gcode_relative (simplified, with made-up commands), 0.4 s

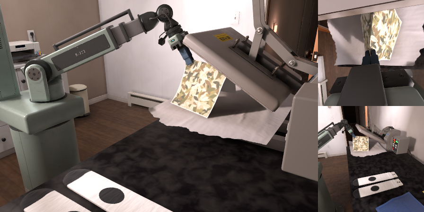R 399 -542 281, 16 -47 -87, -99 -14 -10, 6. Camera -548 -1088 489, 75 56 -35, 60 -80 -2

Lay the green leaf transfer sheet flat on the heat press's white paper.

G91 G1 X67.0 Y-7.7 Z-13.8 A-1.3 B-0.2 C2.1 S5.6
